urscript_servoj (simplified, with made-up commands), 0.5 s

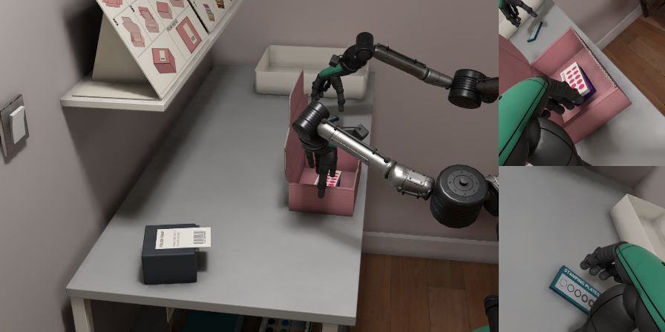R joints 60 47 -24 88 28 -90 47, 640 -419 890, 4 1 -100, 79 -61 2, 88, tips 15 -5 124, 21 98 125, 4 98 125, -12 99 121, -27 99 105. L joints 90 31 -58 66 102 -92 -63, 601 127 916, -1 0 -100, 11 99 0, 88, tips 15 5 124, 21 -98 125, 4 -98 125, -12 -99 122, -27 -95 107. Torso joints 162. Base. Camera 498 1596 1706, 17 -88 -45, -98 -18 -2
right: servoj([1.0497, 0.8257, -0.4130, 1.5353, 0.4946, -1.5754, 0.8256])
right: rq_move(21)
right: set_thumb([0.015, -0.005, 0.124])
right: set_index([0.021, 0.098, 0.125])
right: set_middle([0.004, 0.098, 0.125])
right: set_ring([-0.012, 0.099, 0.121])
right: set_little([-0.027, 0.099, 0.105])
left: servoj([1.5676, 0.5465, -1.0078, 1.1466, 1.7854, -1.6038, -1.0924])
left: rq_move(21)
left: set_thumb([0.015, 0.005, 0.124])
left: set_index([0.021, -0.098, 0.125])
left: set_middle([0.004, -0.098, 0.125])
left: set_ring([-0.012, -0.099, 0.122])
left: set_little([-0.027, -0.095, 0.107])
set_torso([0.162])
set_base([0.000, 0.000, 0.0000])

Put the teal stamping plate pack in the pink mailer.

right: servoj([1.1011, 0.8095, -0.4293, 1.3483, 0.4339, -1.4983, 0.7898])
left: rq_move(20)
left: set_index([0.021, -0.097, 0.125])
left: set_little([-0.028, -0.099, 0.105])
set_base([0.000, 0.000, 0.0001])
